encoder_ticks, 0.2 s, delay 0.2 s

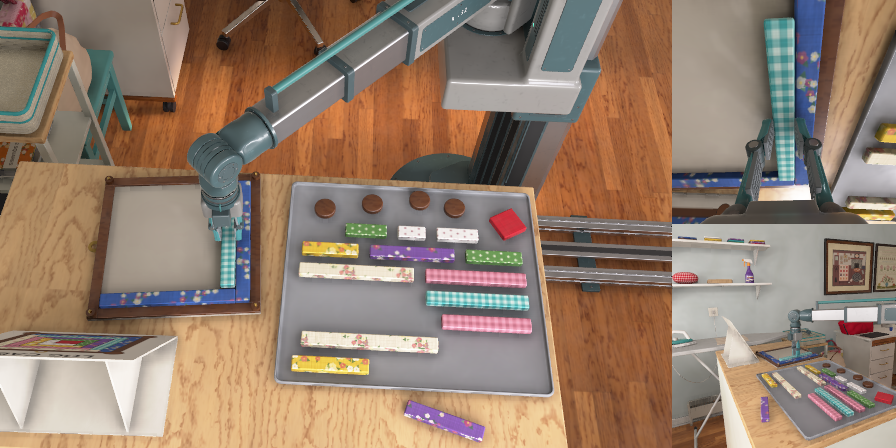R joints -45 88 136 153 0 -88 130, 576 532 41, 1 0 -100, -100 -10 0, 27. Torso joints 660. Camera 373 1256 1220, -1 -54 -84, -100 -3 3
1531,3054,136,153,2044,1043,3527,27,660

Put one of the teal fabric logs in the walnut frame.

1529,3049,136,153,2044,1049,3528,17,660
